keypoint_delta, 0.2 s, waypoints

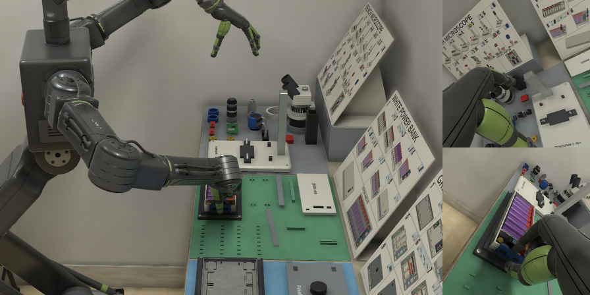R 3 921 1617, 1 98 22, 2 -22 98, 5, tips 15 33 125, 15 63 126, 7 44 75, -10 40 66, -21 39 59. L 41 626 1947, 0 100 0, -98 0 -17, 96, tips 15 12 123, 21 -106 124, 4 -106 125, -13 -107 122, -28 -104 102. Base. Camera 1743, 0 43 90, 100 -1 0

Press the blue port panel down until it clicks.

R499509499500500502500502494t500500499i500496500m500500500r500501499l501500499 L501500499 B500500500
